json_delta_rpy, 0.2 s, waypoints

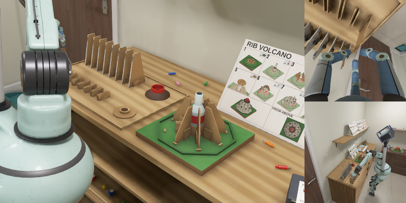R 370 592 952, 48 3 -88, -2 100 2, 27, tips 0 -21 147, 19 11 147, -18 11 146. Base. Camera -453 -856 1567, 61 63 -49, 73 -69 3

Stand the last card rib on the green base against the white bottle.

{"arm": {"position": {"x": -0.8, "y": 0.5, "z": -14.0}, "rotation": {"roll": -0.7, "pitch": -0.1, "yaw": 0.0}, "grip": 0.12, "thumb": {"thumb_x": 0.0, "thumb_y": 5.0, "thumb_z": 0.0}, "index": {"index_x": -4.0, "index_y": -3.0, "index_z": 0.0}, "middle": {"middle_x": 4.0, "middle_y": -2.0, "middle_z": 0.0}}, "base": {"forward": 0.1, "left": -0.1, "turn_left": 0.0}}
